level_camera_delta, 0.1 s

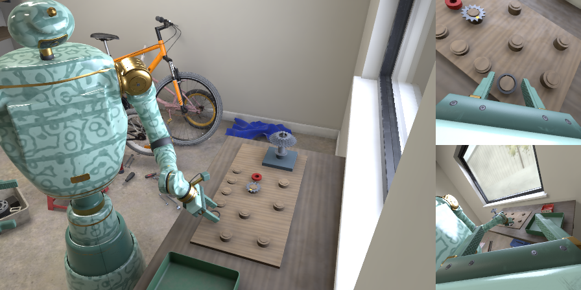R -483 568 604, 93 7 36, 34 19 -92, 110. L -13 882 893, 66 75 11, 13 3 -99, 57. Base. Camera 919, 0 56 83, 100 0 0

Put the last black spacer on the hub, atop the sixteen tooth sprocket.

R500500500 L500503500500500500500 B500500500
